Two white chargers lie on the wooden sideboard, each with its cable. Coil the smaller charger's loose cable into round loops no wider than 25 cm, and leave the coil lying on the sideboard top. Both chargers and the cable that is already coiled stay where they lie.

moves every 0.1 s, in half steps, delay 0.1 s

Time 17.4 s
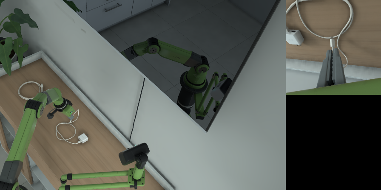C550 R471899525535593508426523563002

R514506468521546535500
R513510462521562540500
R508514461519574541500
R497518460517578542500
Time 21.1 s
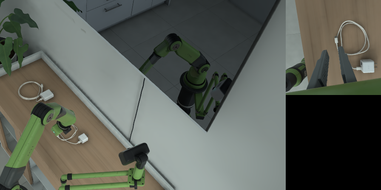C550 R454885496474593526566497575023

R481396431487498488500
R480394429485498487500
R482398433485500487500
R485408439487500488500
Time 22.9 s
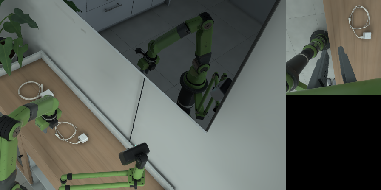C550 R448847472490599509565499576023

done
